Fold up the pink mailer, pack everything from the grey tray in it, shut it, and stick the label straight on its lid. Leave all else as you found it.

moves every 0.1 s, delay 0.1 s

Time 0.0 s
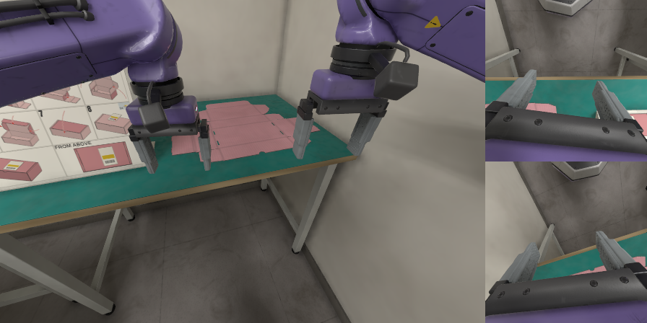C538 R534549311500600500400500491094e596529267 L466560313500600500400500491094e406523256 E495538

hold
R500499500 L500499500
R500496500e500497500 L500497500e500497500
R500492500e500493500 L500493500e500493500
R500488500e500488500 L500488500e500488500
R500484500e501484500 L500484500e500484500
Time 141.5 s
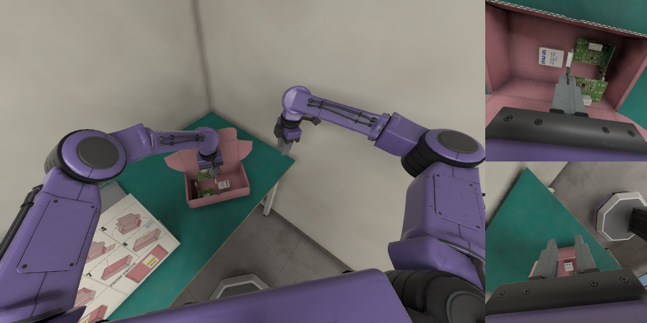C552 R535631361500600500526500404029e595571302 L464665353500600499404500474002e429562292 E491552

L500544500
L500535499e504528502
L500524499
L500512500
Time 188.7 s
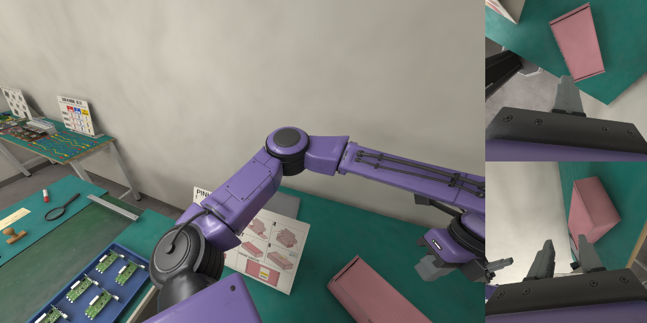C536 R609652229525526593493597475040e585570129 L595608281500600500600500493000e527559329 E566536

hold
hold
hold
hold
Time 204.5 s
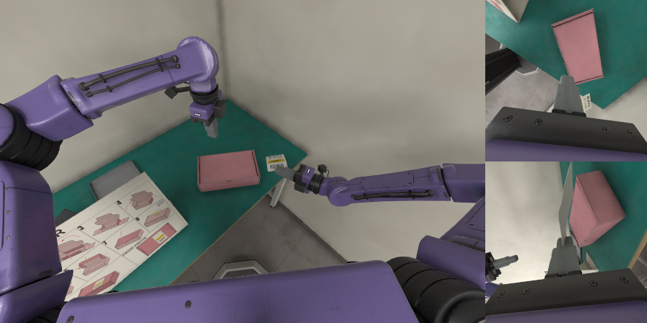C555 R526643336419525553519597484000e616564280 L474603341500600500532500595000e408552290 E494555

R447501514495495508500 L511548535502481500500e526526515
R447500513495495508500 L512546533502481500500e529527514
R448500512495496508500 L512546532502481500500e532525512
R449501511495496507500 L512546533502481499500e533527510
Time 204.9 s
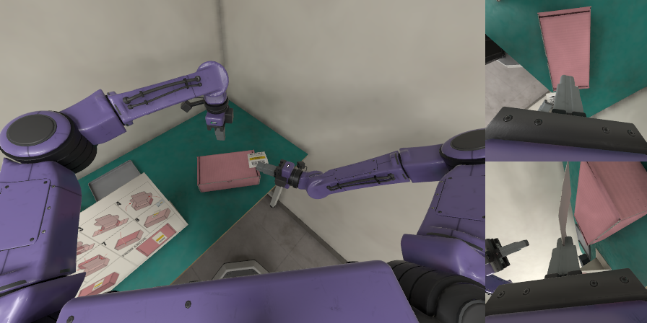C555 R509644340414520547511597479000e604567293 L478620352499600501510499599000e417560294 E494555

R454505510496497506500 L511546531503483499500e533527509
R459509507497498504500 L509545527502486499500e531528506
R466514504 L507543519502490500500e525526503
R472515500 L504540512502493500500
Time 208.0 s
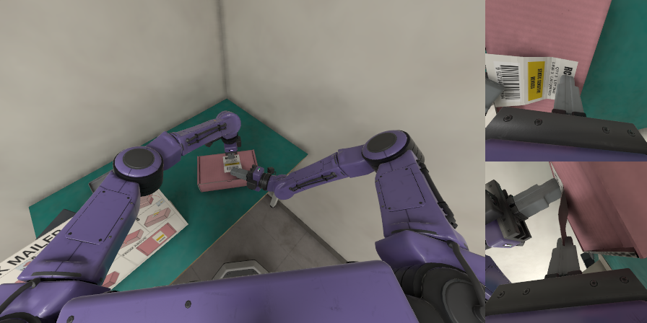C555 R485659343411515542504596474000e582582307 L483666366500600504484496599000e439586297 E494555

hold
hold
hold
hold
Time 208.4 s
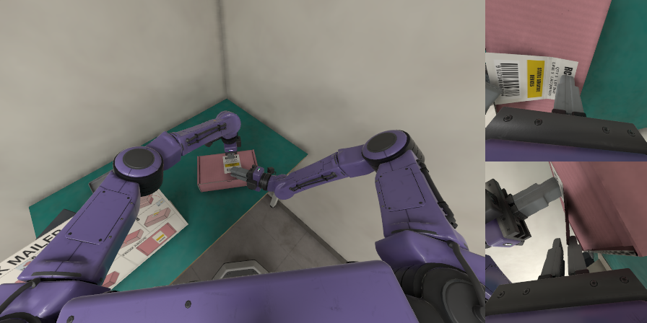C555 R485659343410515541505596474012e582582307 L483666366500600504484496599000e439586297 E494555

hold
R501499494500501499500
R503499483501501498500
R505499472501501496500e516497494
R506500466502501494500e517498493 Le499505499
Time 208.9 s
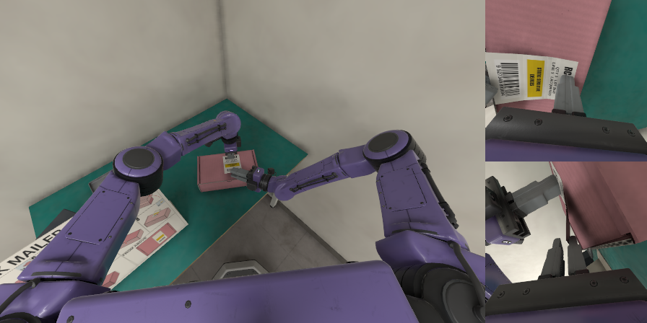C555 R485658342410516542505597474012e583582306 L483666366500600504484496599000e439586297 E494555

R505506470502501492500e512499495
R502518480504501488500e501504499
R500529491504502485500
R499536498505502483500
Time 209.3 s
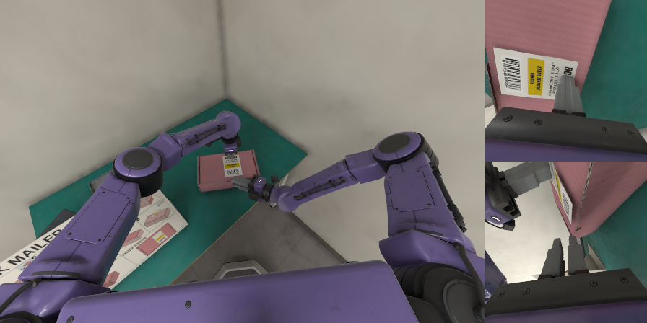C555 R487660331413523544513596477012e587582305 L483666366499600504484496599000e438587297 E494555

R499532502504502485500 L500503496
R498522507 L501504489
R498511508501501495500 L503504482
R499504506 L504504476
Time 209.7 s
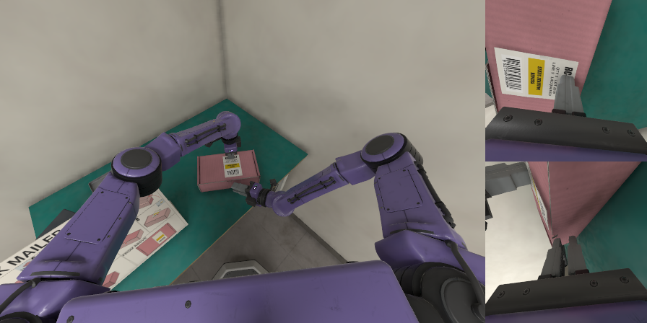C555 R487671331419535547529594482012e581584306 L483666365499600504484496599000e437586297 E494555

L504505474
L504505474
L504505475
L504505475e486499499
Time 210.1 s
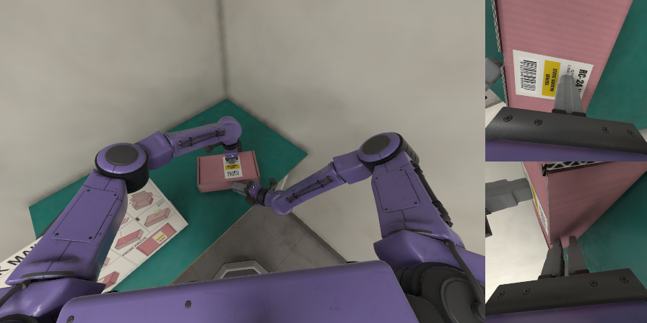C555 R487672332419536547531593482012e580584307 L484666359499600505484495599000e430583298 E494555

L504505474
L504505474
L504505474
L504505474
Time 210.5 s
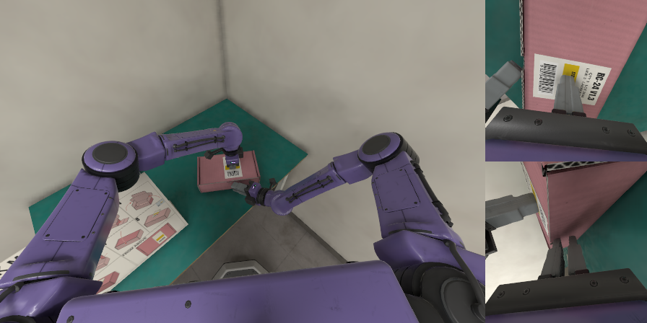C555 R487672332419536547531593482012e580584307 L485666352499600505484494599000e426581297 E494555

L503505478
L503505484
hold
hold
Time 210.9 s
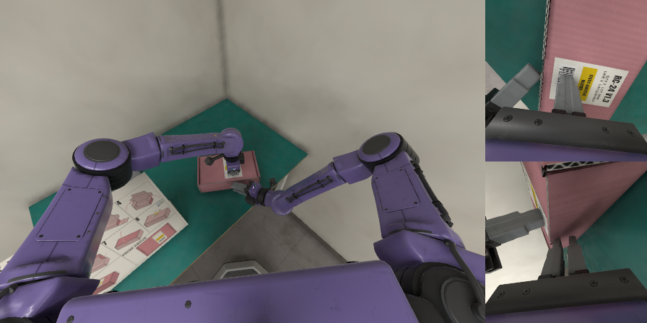C555 R487672332420536547531593482012e580584307 L486666345499600505484495599000e423579297 E494555

hold
R503497489 L501489496
R508493478 L500474496e494488500
R518486472 L495458497
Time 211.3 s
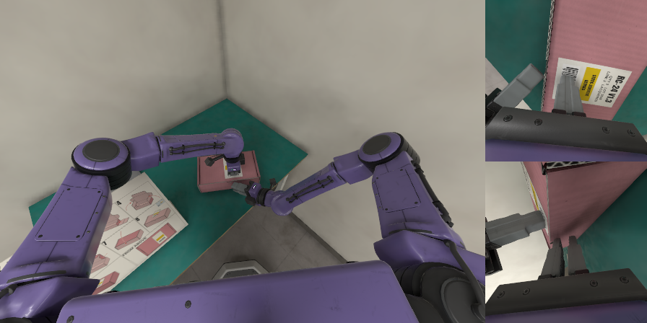C555 R487671331420536548531593482012e581584306 L487665343499600504484496599000e423579297 E494555

R528480475e534485487 L488452495
R537476485 L477454491
R543474494 L466457487
R546473500 L458460485e456475483
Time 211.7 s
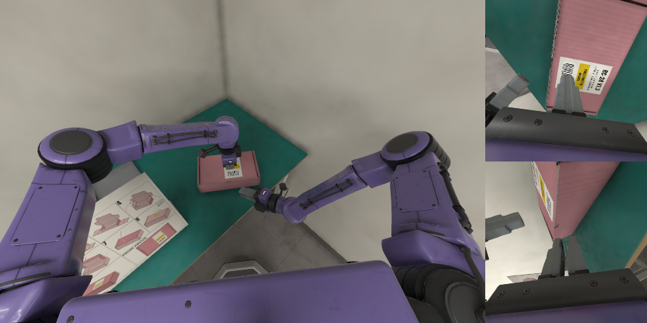C555 R497665323420536548531593481012e590580303 L482650342499600504484496599000e417571296 E494555

R546472502 L453462484e453477478
R546472502 L451463483e454481475
R543474501 L454465483e457483473
R531482501 L467475487e471488480
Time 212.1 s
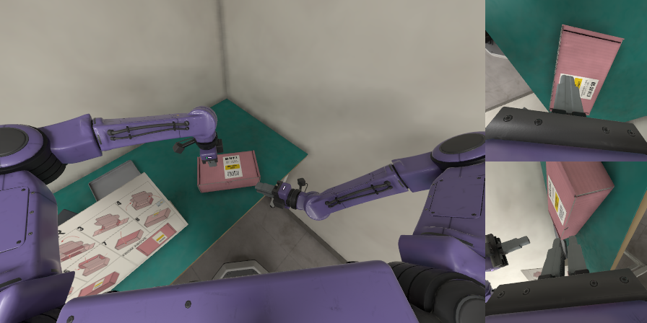C555 R513655324420536548531593481012e605570293 L467637337500600505484495599000e402562289 E494555

R516490500
hold
hold
hold
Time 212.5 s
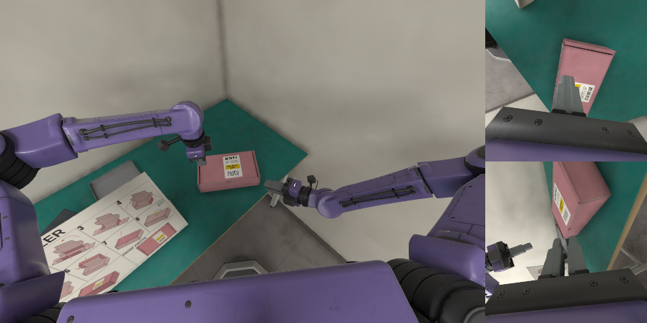C555 R519652324420536548531593482012e612565285 L460632334499600504484496599000e394559284 E494555

R500500500500500500540 L500500500500500500540
R500500499500500500540 L500499499500500500540
R500500500500500500540 L500500500500500500540
L500500500500500500536
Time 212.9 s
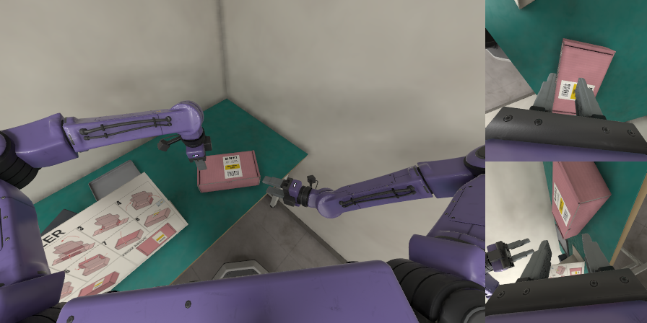C555 R519652324420536548531593481052e612565286 L460632334499600504484496599043e394559284 E494555

hold
R500500500
hold
hold
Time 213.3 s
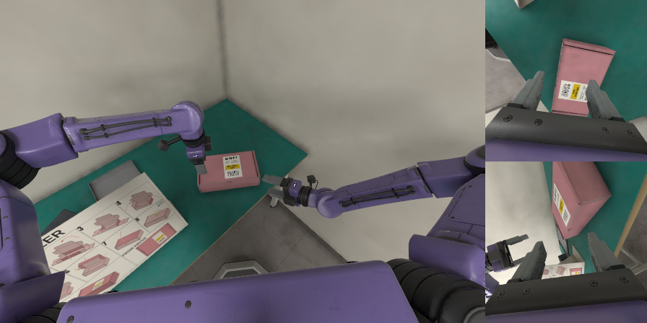C555 R519652324420536547531593481070e612565285 L460633334499600504484496599070e394559284 E494555

hold
hold
hold
hold
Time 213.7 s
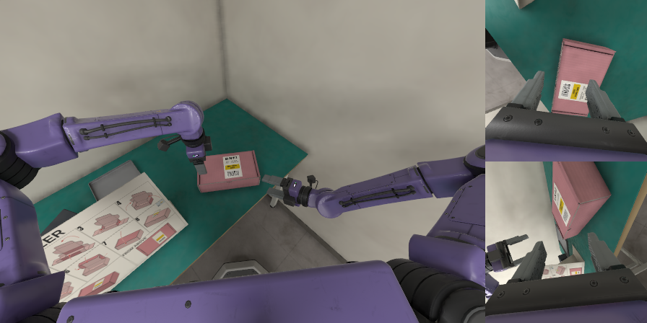C555 R519652324420536547531593481070e612565285 L460632334499600504484496599070e394559284 E494555

hold
hold
hold
hold
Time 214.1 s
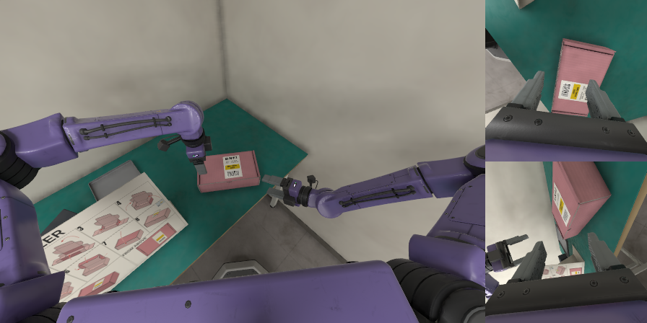C555 R519652324420536547531593481070e612565285 L460632334499600504484496599070e394559284 E494555

done
